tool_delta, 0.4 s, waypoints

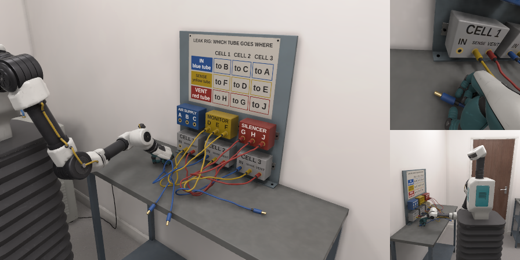R -148 641 1234, -11 93 34, 95 0 31, 10, tips 18 29 106, 18 65 107, 6 44 74, -10 40 66, -21 39 60. Base. Camera 636, 0 36 93, 100 -1 0

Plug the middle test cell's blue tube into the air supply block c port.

R500499501500500500494t500504500i501495501m500499500r500500500l500500500 B500500500
